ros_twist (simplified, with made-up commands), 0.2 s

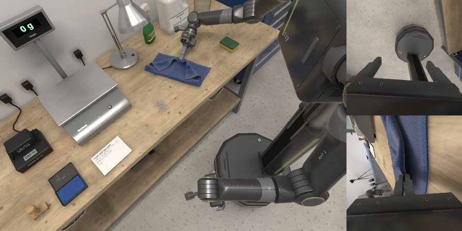R 481 -367 941, 35 76 -55, -23 -49 -84, 4. L 331 296 852, -27 -17 -95, 17 -98 13, 110. Camera 444 473 1743, 8 -51 -85, -100 -2 -8

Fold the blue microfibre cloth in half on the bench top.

right_twist: {linear: {x: 0.000, y: 0.000, z: 0.000}, angular: {x: 0.00, y: 0.00, z: 0.00}}
right_gripper: {position: 0.038}
left_twist: {linear: {x: 0.000, y: 0.000, z: 0.000}, angular: {x: 0.00, y: 0.00, z: 0.00}}
left_gripper: {position: 0.110}
